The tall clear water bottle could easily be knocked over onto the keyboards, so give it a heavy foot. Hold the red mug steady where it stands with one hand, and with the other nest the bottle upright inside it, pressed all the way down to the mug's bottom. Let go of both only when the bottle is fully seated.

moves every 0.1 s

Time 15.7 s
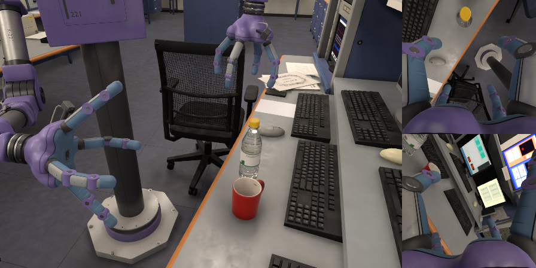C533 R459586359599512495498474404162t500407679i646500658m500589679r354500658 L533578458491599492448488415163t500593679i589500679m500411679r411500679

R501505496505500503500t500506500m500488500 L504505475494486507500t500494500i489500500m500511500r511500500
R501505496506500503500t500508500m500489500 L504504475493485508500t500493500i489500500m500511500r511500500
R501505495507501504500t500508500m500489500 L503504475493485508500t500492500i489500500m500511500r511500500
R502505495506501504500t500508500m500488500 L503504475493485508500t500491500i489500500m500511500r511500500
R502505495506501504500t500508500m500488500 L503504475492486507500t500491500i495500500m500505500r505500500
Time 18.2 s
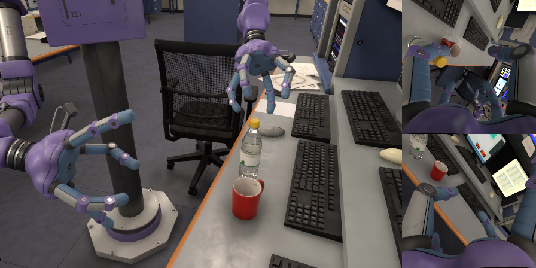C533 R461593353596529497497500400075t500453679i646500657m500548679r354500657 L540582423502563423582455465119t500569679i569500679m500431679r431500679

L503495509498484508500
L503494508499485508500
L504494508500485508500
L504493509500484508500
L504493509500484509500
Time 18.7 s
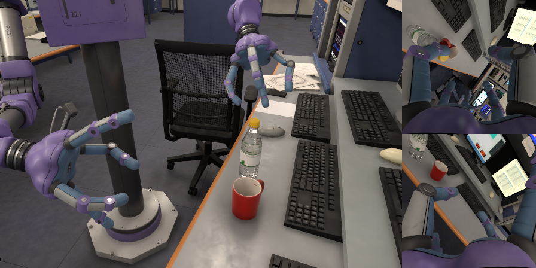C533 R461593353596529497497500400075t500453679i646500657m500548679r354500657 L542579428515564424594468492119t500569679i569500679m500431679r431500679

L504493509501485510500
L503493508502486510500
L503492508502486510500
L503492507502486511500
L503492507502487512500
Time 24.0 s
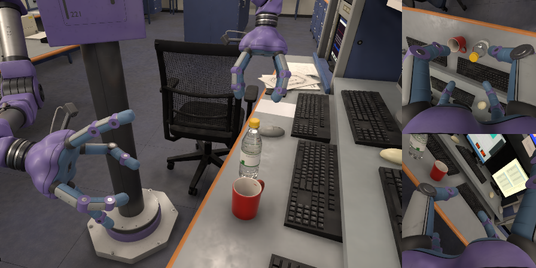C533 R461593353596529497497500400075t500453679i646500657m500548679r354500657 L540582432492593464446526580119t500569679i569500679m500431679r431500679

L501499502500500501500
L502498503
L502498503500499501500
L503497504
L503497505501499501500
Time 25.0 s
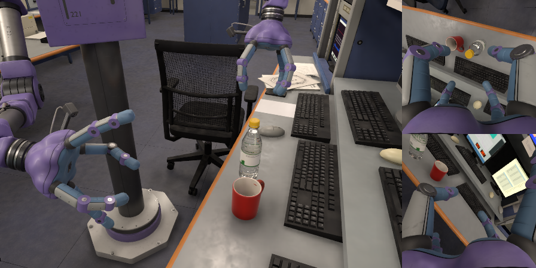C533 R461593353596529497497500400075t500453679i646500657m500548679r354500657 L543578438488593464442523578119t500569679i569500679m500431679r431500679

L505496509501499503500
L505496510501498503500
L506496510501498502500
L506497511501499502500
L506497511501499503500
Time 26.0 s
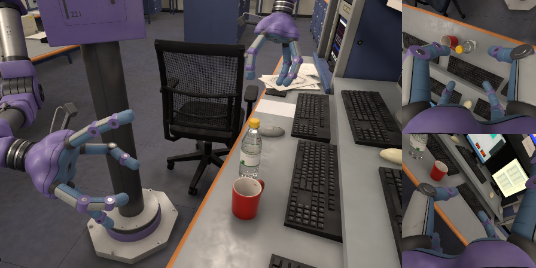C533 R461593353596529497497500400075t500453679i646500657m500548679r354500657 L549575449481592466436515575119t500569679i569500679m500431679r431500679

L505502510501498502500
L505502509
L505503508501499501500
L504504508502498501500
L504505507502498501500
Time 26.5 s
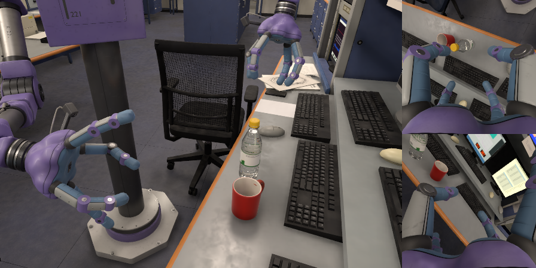C533 R461593353596529497497500400075t500453679i646500657m500548679r354500657 L551577454480592467433512574119t500569679i569500679m500431679r431500679

L504505505501498501500
L503506503
L502506502501498500500
L502506501
L502507499501498500500
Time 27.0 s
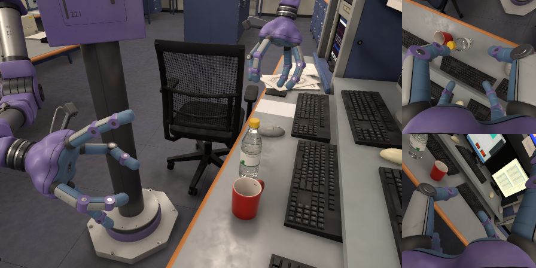C533 R461593353596529497497500400075t500453679i646500657m500548679r354500657 L553580455480592467431511572119t500569679i569500679m500431679r431500679

L502507497501498500500
L501506495501498499500
L500505494
L500505493500498499500
L499505490500498498500
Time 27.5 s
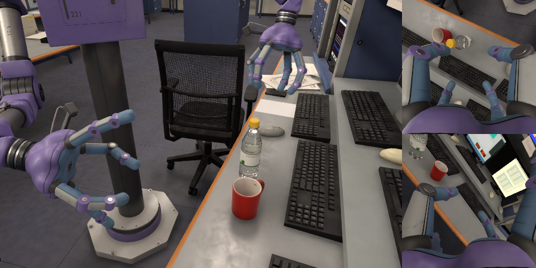C533 R461593353596529497497500400075t500453679i646500657m500548679r354500657 L553583452483593468429511569119t500569679i569500679m500431679r431500679

L498504488500498498500
L498503488500498499500
L498502488500498499500
L497501486500498498500
L496500485500498497500
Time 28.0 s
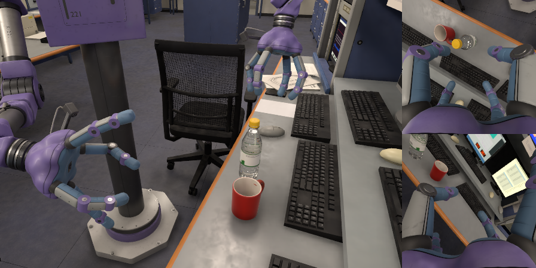C533 R461593353596529497497500400075t500453679i646500657m500548679r354500657 L552585445487594468427513567119t500569679i569500679m500431679r431500679

L496500484499498497500
L496499485499498498500
L496498485499497498500
L495496484499497498500
L494496484499498498500
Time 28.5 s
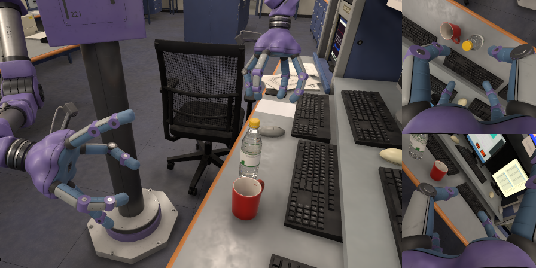C533 R461593353596529497497500400075t500453679i646500657m500548679r354500657 L550584437493594467424517563119t500569679i569500679m500431679r431500679

L494495484499498498500
L495494484499498497500
L495494485499498497500
L494494486499498498500
L494493487499498498500
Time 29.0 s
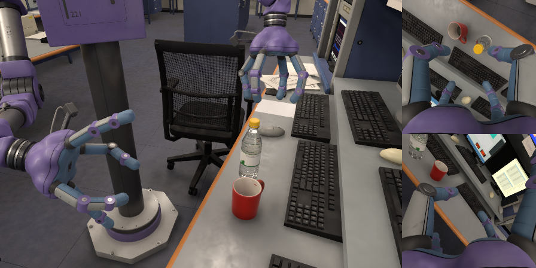C533 R461593353596529497497500400075t500453679i646500657m500548679r354500657 L547581428498594465423521560119t500569679i569500679m500431679r431500679

L495493487499499498500
L495493488499499498500
L495493489499499499500
L495494491499499499500
L496495491499499499500
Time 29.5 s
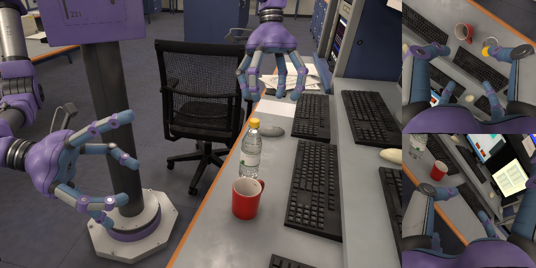C533 R461593353596529497497500400075t500453679i646500657m500548679r354500657 L545577423501593463422524558119t500569679i569500679m500431679r431500679

L496495492500498498500
L495495492
L495495491
L495495490503499497500
L496496491
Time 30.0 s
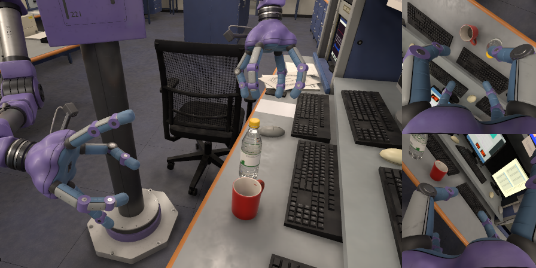C533 R461593353596529497497500400075t500453679i646500657m500548679r354500657 L544575421501591459422526556119t500569679i569500679m500431679r431500679

L496498492505498496500
hold
L496497492
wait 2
L501501501502499501500
L505504510499500506500
L509505518495502511500
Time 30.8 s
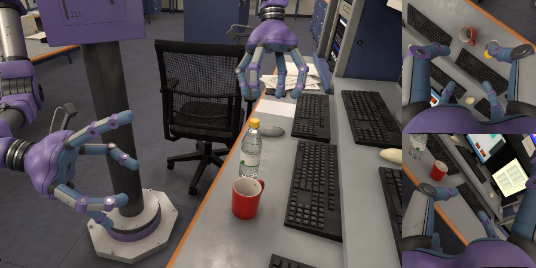C533 R461593353596529497497500400076t500453679i646500657m500548679r354500657 L545576423496591458420522556119t500569679i569500679m500431679r431500679

L512504523493503514500
L510502522493504514500
L508501520493504513500
L508502519492504513500
L508504519491505513500
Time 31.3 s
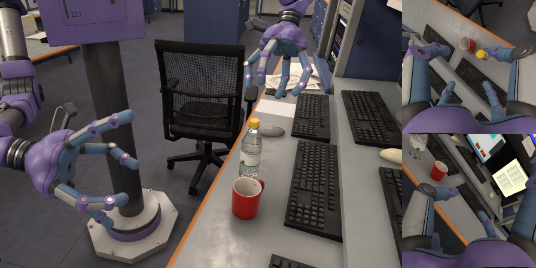C533 R461593353596529497497500400076t500453679i646500657m500548679r354500657 L549577434471579446421511560119t500569679i569500679m500431679r431500679

L507505518490505512500
L506505516490505512500
L505504512490504511500
L503501504490501510500
L500498498491498509500
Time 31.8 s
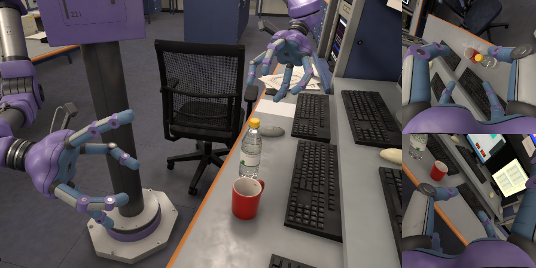C533 R461593353596529497497500400076t500453679i646500657m500548679r354500657 L551578439454560435422508562119t500569679i569500679m500431679r431500679

L498497494492496509500
L497497493493495509500
L497497493494496509500
L496496492494496509500
L495494490494496509500
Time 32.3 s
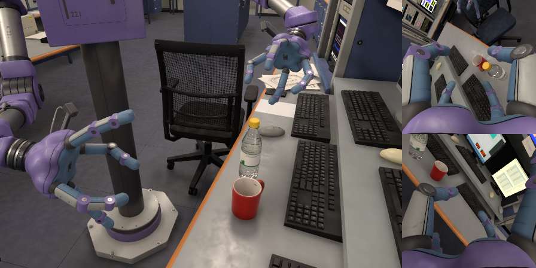C533 R461593353596529497497500400076t500453679i646500657m500548679r354500657 L549575435451544425417502556119t500569679i569500679m500431679r431500679

L495490489494496510500
L494482486493496511500
L495477485494497509500
L497478489498501500500
L499484495502504491500
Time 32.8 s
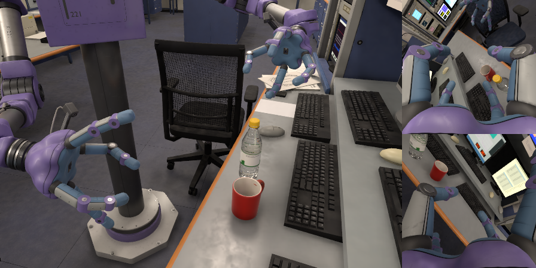C533 R461593353596529497497500400076t500453679i646500657m500548679r354500657 L547565429449534421416498554119t500569679i569500679m500431679r431500679

L498495501506506487500
L496505504509506487500
L495511504511505486500
L495513504511505486500
L496514503511504486500
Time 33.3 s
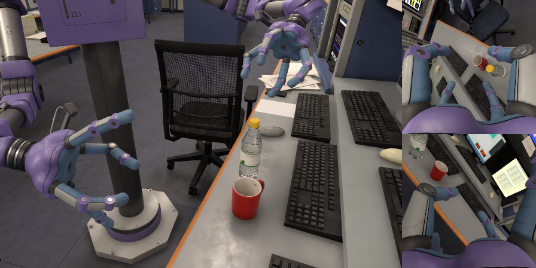C533 R461593353596529497497500400076t500453679i646500657m500548679r354500657 L545570431453559434422508562119t500569679i569500679m500431679r431500679

L496516502511503485500
L495517502511502485500
L495518501510501485500
L495518500510501485500
L494517500510500484500
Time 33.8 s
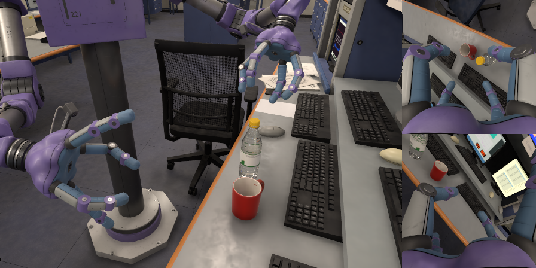C533 R461593353596529497497500400076t500453679i646500657m500548679r354500657 L543580432471580448427516567119t500569679i569500679m500431679r430500679

L493517500510499484500
L493516501509499484500
L492514501508499485500
L492512502507499487500
L493509502505500490500
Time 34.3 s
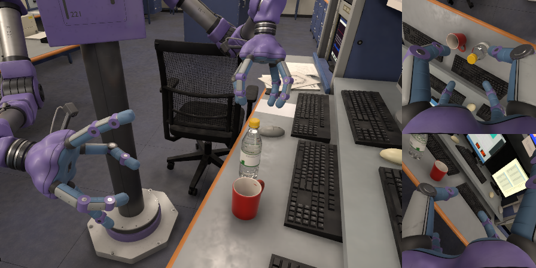C533 R461593353596529497497500400076t500453679i646500657m500548679r354500657 L540587433494592460432525568119t500569679i569500679m500431679r430500679

L495505501504500494500
L497502501502500497500
L499501500
hold
hold
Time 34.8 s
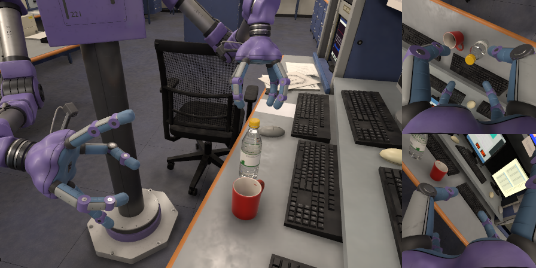C533 R461593353596529497497500400076t500453679i646500657m500548679r354500657 L540588433498593462433527569119t500569679i569500679m500431679r430500679

L499508499t500496500i496500500m500504500r504500500
L499517498t500495500i495500500m500505500r505500500
L500529496t500495500
L500538495t500495500i495500500m500505500r505500500
L499545494t500495500i495500500m500505500r505500500
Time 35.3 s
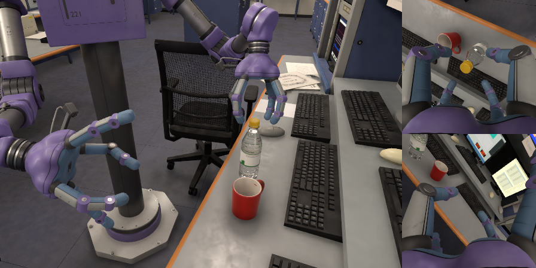C533 R461593353596529497497500400076t500453679i646500657m500548679r354500657 L540602432498593463433526569107t500563679i564500679m500436679r436500679

L499547494t500495500i495500500m500505500r505500500
L499542495t500495500i495500500m500505500r505500500
L499533497t500495500i494500500m500506500r506500500
L500523498t500495500i494500500m500506500r506500500
L500516499t500495500i494500500m500506500r506500500
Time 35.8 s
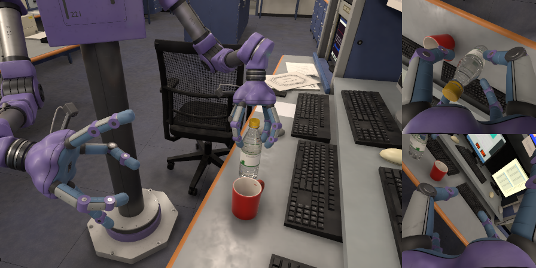C533 R461593353596529497497500400076t500453679i646500657m500548679r354500657 L539620429498593463433526569092t500556679i556500679m500444679r444500679

L500508499t500495500i494500500m500506500r506500500
Lt500495500i494500500m500506500r506500500
L500500500t500495500i494500500m500506500r506500500
Lt500495500i494500500m500506500r506500500
Lt500495500i494500500m500506500r506500500
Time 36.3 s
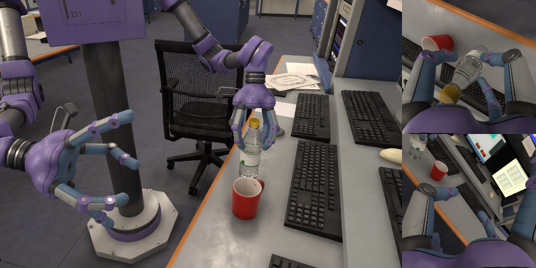C533 R461593353596529497497500400076t500453679i646500657m500548679r354500657 L539621429498593462433527569075t500548679i548500679m500452679r452500679

Lt500495500i494500500m500506500r506500500
Lt500495500i494500500m500506500r506500500
Lt500495500i494500499m500506499r506500499
Lt500495500i494500499m500506499r506500499
Lt500495500i494500500m500506500r506500500
Lt500501500i499500500m500501500r501500500
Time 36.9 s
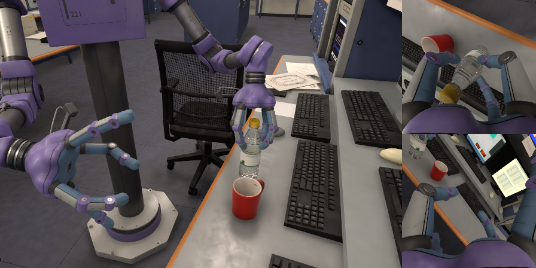C533 R461593353596529497497500400076t500453679i646500657m500548679r354500657 L539621429498593462433527569060t500540679i541500679m500460679r460500679

Lt500493497i489500496m500510496r510500496
Lt500485494i478500490m500521490r521500490
Lt500479491i470500485m500529486r529500486
hold
hold
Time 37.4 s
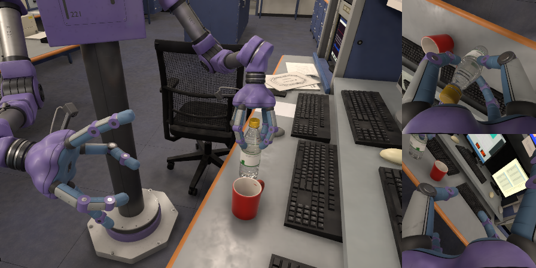C533 R461593353596529497497500400076t500453679i646500657m500548679r354500657 L539621429498593463433526569056t500538678i539500678m500462678r462500678

Lm500527487
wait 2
L500494500
L500486500
L500474499
L500464500
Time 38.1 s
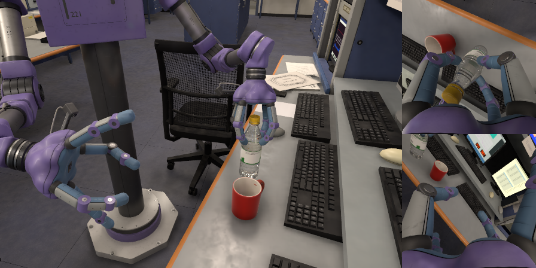C533 R461593353596529497497500400076t500453679i646500657m500548679r354500657 L539616429498593462433527569055t500538678i537500678m500463678r463500678

L500455500
L499451498
L495454488i474499488
L490461476
L484476464
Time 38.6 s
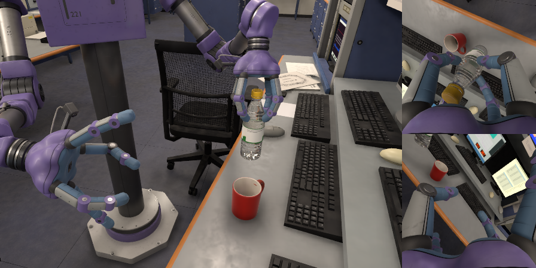C533 R461593353596529497497500400076t500453679i646500657m500548679r354500657 L537594424498593462433527569055t500538678i538500678m500463678r463500678

L480489457
L478497453
L477499452
L477499453
L478498453
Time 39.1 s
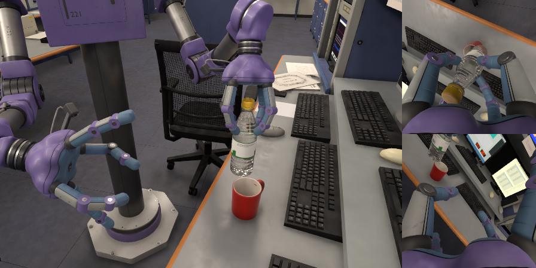C533 R461593353596529497497500400076t500453679i646500657m500548679r354500657 L527592401498593463433526569055t500538678i537500678m500463678r463500678

L478498453
L478498453
L478498453
L478498452
L478499453
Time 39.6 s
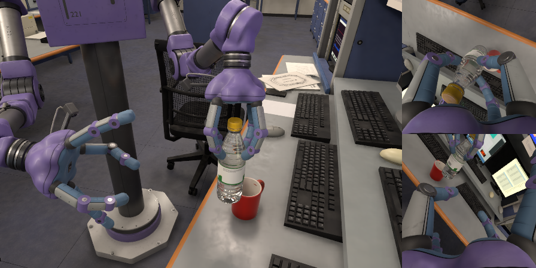C533 R461593353596529497497500400076t500453679i646500657m500548679r354500657 L516592376498593464433525569055t500538678i537500678m500463678r463500678

L478499453
L479504455
L480513459
L486529472
L493541485
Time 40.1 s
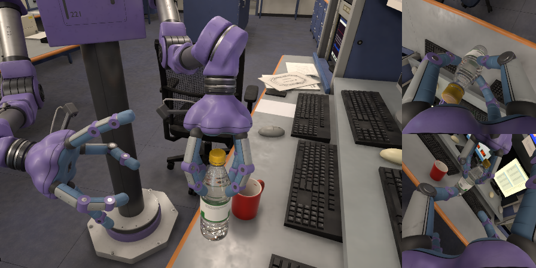C533 R461593353596529497497500400076t500453679i646500657m500548679r354500657 L506598354498593464433526569055t500538678i538500678m500463678r463500678

L498545495
L499541499
L500532500
L501522500
L500510501
